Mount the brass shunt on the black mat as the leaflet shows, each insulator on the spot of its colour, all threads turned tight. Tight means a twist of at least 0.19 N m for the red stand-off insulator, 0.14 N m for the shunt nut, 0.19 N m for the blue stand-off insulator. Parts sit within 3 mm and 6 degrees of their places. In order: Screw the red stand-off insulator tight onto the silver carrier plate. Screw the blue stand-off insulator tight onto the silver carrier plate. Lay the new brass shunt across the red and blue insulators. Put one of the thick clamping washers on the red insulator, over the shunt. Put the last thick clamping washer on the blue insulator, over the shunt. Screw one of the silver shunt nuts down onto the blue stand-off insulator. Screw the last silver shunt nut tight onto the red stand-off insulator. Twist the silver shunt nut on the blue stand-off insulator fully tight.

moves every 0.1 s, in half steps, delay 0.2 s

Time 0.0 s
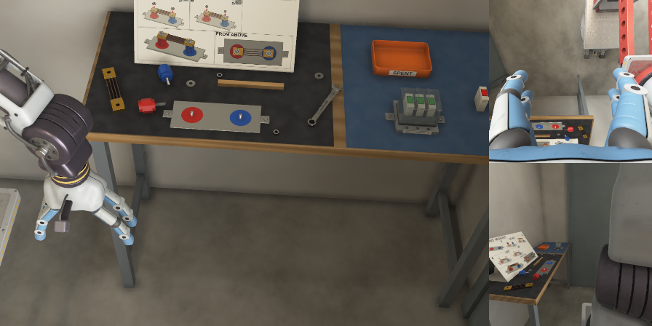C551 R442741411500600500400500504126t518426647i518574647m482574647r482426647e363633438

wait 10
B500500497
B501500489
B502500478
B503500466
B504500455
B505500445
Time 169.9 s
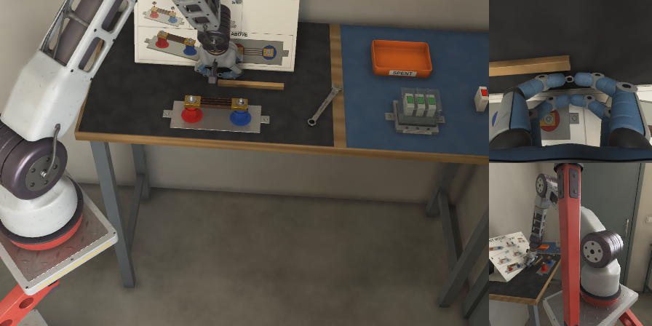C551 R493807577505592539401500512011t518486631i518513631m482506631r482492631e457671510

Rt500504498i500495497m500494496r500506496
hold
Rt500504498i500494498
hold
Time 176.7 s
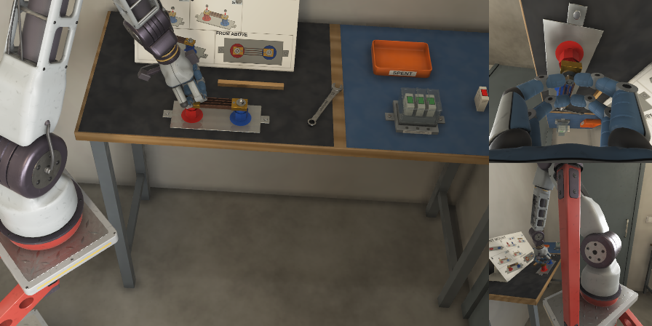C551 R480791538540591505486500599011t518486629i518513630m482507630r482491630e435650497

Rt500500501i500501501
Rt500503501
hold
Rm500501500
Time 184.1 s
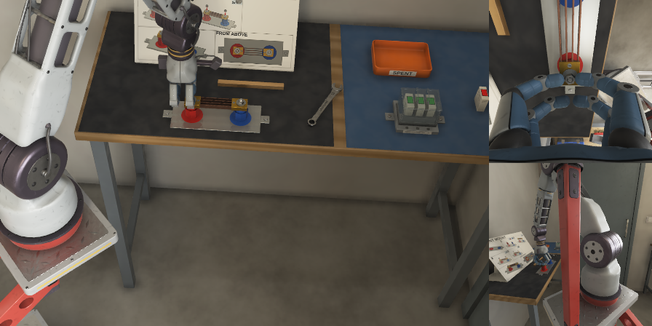C551 R472794537501600499508499400016t518483630i518516631m482512628r482490628e442651495

R511500486500386500500
R513500491500386500500m500503502r500496502
R514500493500386500500
R518500496500386500500
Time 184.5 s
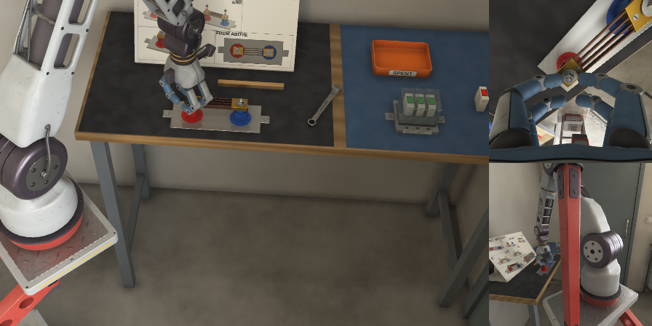C551 R474793533501600500578500437019t518482630i518518631m482515629r482485629e443651493

R519498497500386500500
R517500503500386500500r500499500
R516500505500386500500
R515500508500388500500
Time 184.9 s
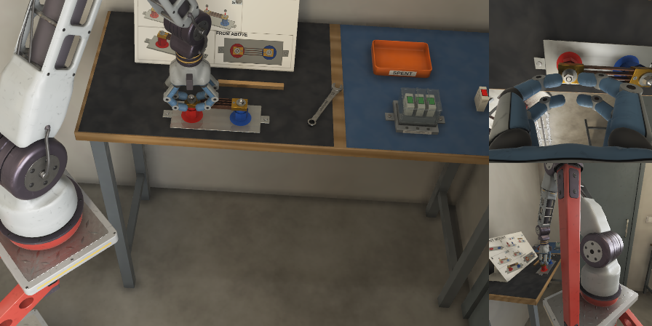C551 R477793533500600501600500503019t518482630i518518631m482517630r482484630e445651492

R513500512500388500500
R509502513497386499500
R508500516499386498500
R504500518500386500500
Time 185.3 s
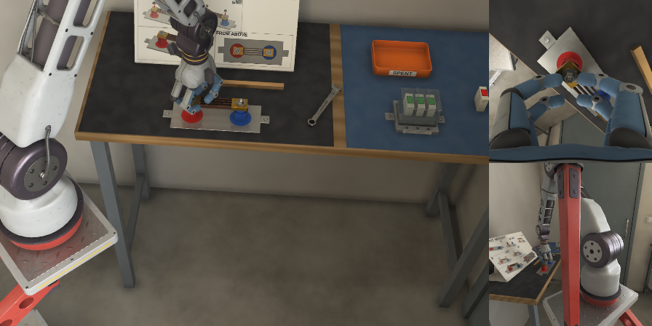C551 R480793534500600501567500574019t518482630i518518631m482517630r482483630e446652493

R502500517500386500500
R497500517500386500500
R493500517500386500500
R489500514498386501500
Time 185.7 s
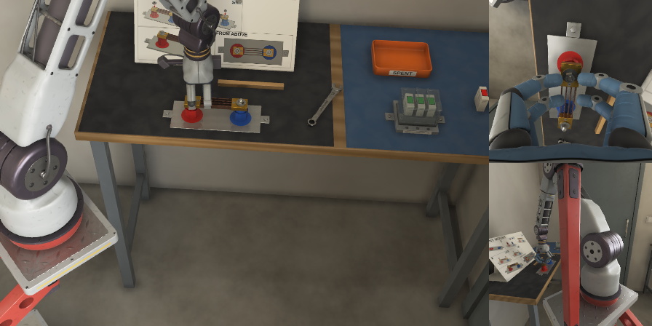C551 R481793538500600500482500598019t518482630i518518631m482517630r482483630e447653495

R488500513498386501500
R487500509500388500500
R483500506500388500500t500504500i500497500m500497500r500503500
R481500503500386500500t500505500i500495500m500495500r500505500
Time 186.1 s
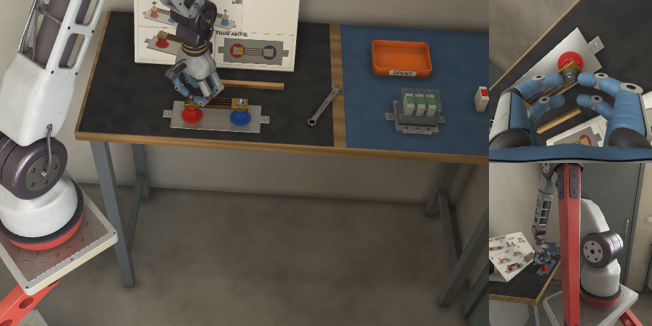C551 R479793541500600500416500555019t518482630i518518631m482517630r482483630e446654497

R487500502500410500500i500495500
R494500501500454500500t500503500i500495500m500495500r500505500
Rt500502498i500495497m500495497r500505497
Rt500509494i500484489m500485490r500515490
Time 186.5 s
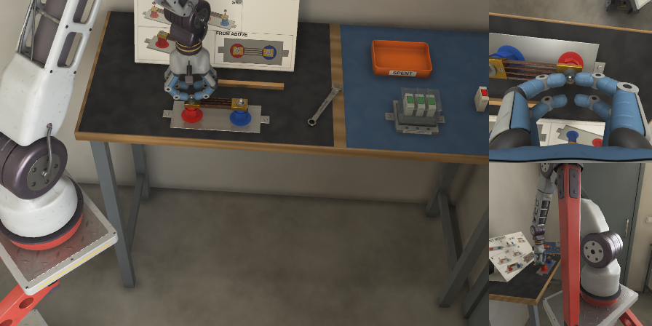C551 R476793541500600500400500493011t518486630i518514631m482513630r482487631e444653497

Rt500515489i500475481m500477482r500523482
R504500500500524500500m500482486r500518486
R511500499500566500500t501515491i500476484m500483489r500518489
R517500498500600500500t501514492i500477485m500484491r500516491
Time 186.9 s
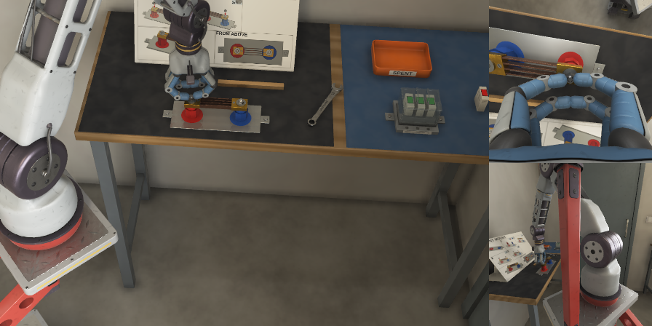C551 R476793542500600500401500489008t518488629i518512630m482505626r482494626e444653497

R518502496500612500500t500513493i500479487m500486492r500514492
R516502492500612500500t500511493i500481488m500488493r500512493
R513502489502612499500t500508495i500484491m500492495r500509495
R511502486502614499500t500506496i500487493m500494497r500506496
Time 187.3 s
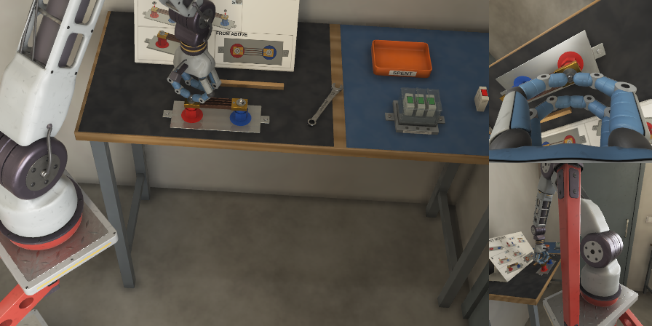C551 R479793541500600500416500554007t518489630i518512631m482505627r482494628e445654497

R508502485500614500500t500505497i500489494m500496498r500504498
R505502484500614500500t500504498i500491496m500497499r500503499
R501502484500612500500i500492496m500498499r500502499
R498502483500612500500i500493496m500498499
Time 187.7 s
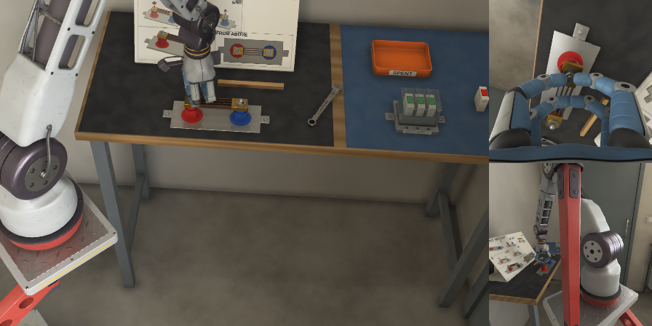C551 R481793538500600500481500598007t519488630i518512630m482505628r482494628e447653495

R494502483500614500500t500504498m500498499
R490502485500614500500
R489502487500614500500
R487502491499612498500
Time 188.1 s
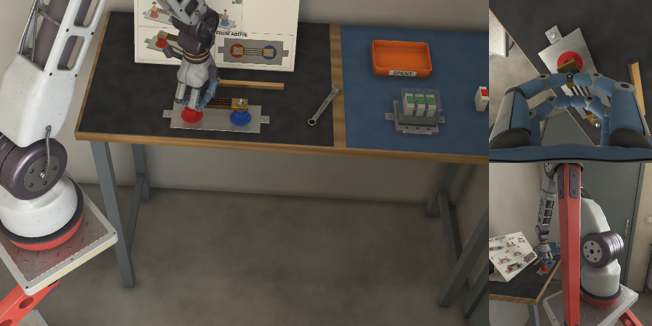C551 R481793535500600500549500587008t519488630i518511630m482506628r482493628e447652493

R484502495499612498500
R483502497500614500500
R482502500500614500500t500505498i501492496m500497498r500504498
R482502504500614500500
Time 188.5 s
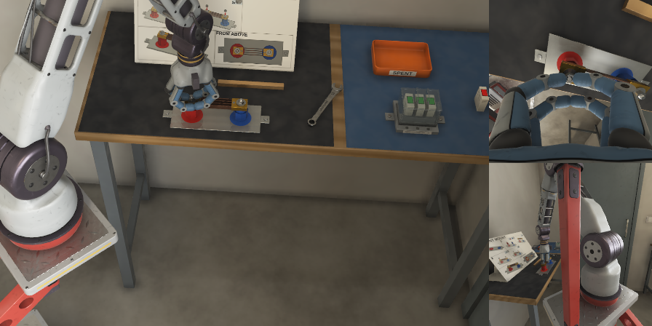C551 R478793533500600500599500515008t519487630i518511630m482506628r482493628e445651492

R484502508500612500500i501492496m500496498
R486502512500612500500i501492496
R489502514499614498500i501492496
R490502516500614500500
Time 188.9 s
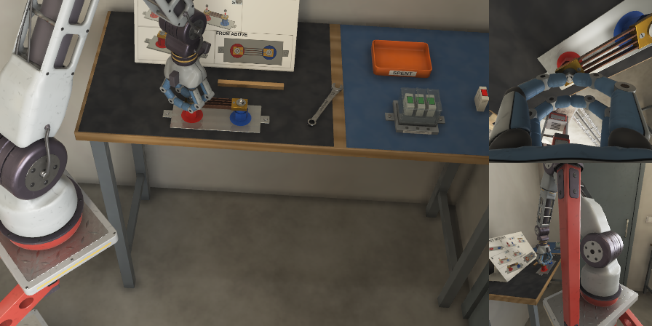C551 R474793533500600500580500439008t519487630i518511630m482506628r482494628e443651493

R495502518500612500500
R498502519500612500500
R501502520500614500500
R503502514500590500500t500503499i500496498m500498499r500502499
